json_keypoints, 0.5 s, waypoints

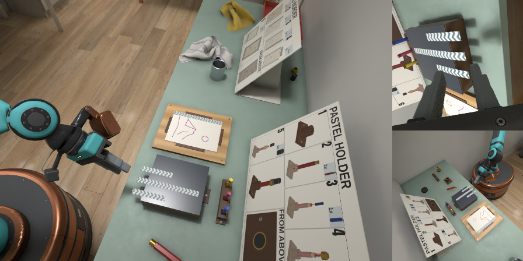R 527 276 102, 71 4 -71, -71 -3 -71, 32. Camera 735 85 662, -8 55 -83, 96 27 9
{"arm": {"points": [442.0, 271.3, 187.3, 545.1, 276.4, 120.8, 508.4, 274.6, 84.1]}}

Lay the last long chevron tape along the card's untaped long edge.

{"arm": {"points": [491.0, 274.1, 139.7, 594.1, 279.3, 73.3, 557.4, 277.4, 36.5]}}
